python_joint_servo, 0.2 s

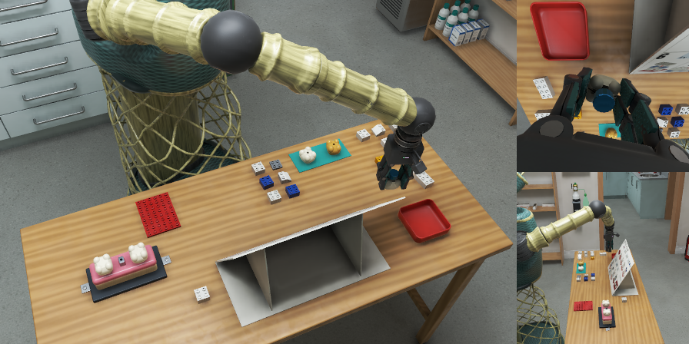R joints 112 -1 49 79 -55 -59 -82, 787 159 147, -2 -1 -100, -60 -80 2, 45. Torso joints 641. Base. Camera 1195 -675 1204, -48 42 -77, 65 76 1
arm.servo_j([1.946, -0.009, 0.852, 1.377, -0.956, -1.026, -1.439])
arm.gripper.move(0.045)
torso.move(0.641)
base.move(0.000, 0.000, 0.000)

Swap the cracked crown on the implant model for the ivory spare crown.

arm.servo_j([1.850, -0.077, 0.895, 1.156, -0.974, -1.104, -1.670])
arm.gripper.move(0.036)
